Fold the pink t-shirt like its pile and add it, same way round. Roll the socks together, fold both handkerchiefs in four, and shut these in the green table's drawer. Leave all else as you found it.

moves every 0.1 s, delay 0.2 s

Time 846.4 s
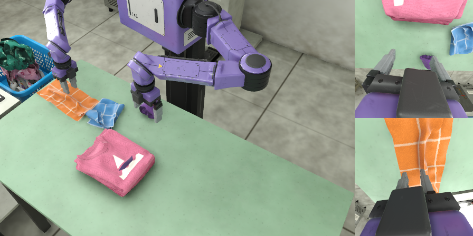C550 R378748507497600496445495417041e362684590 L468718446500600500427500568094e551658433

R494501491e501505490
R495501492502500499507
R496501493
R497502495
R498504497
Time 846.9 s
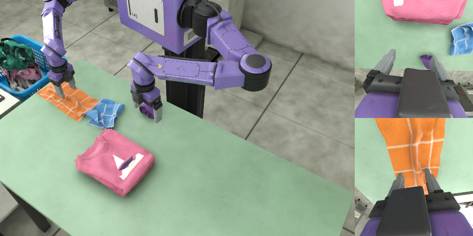C550 R375749503499600498445498417056e362686586 L468718446500600500427500568094e551658433

R499506499
R500509501
R500512501
R500513500
R500512500
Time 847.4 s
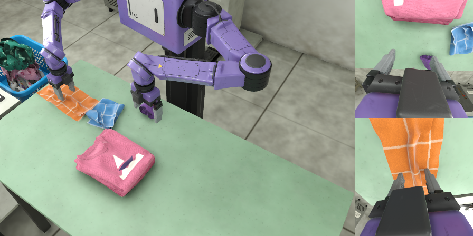C550 R375752502499600499445498416056e363687585 L468718446500600500427500568094e551658433

R500508500
R500505500500500500503
hold
R500502500500500500504
hold
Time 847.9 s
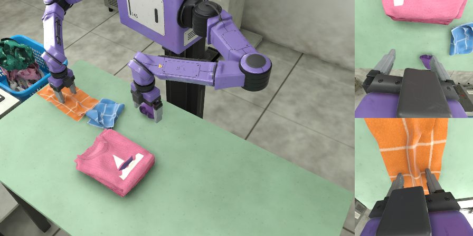C550 R375755502499600499445498417059e363688585 L468718446500600500427500568094e551658433

R499502499500500500505
R499502498
R498502498499500500504
R498502497e502504499
R497502497499500501505e502504499
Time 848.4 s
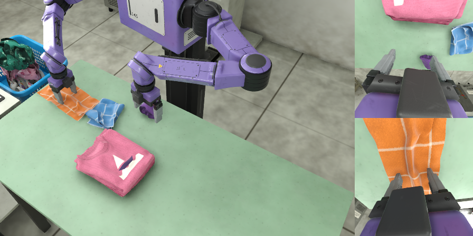C550 R375755502499600499445499416072e363688584 L468718446500600500427500568094e551658433

R497502496e502504497
R497502496500500501504
R497502496
R497502496499500500505
R497502497
